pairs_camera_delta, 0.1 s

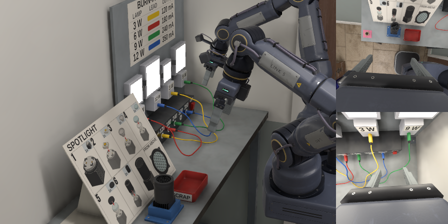R 158 -133 2209, -24 76 60, 39 -49 78, 61. L 135 16 1451, -25 84 49, 40 -37 84, 110. Base. Camera 926, -2 -92 -39

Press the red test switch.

R: position x=+25 y=-20 z=-26 rotation rx=-4.5 ry=-2.3 rz=+4.4 grip=+40 | L: position x=+1 y=+0 z=+0 rotation rx=+0.0 ry=+0.0 rz=+0.1 | base forward=+0 left=+0 turn_left=+0.0
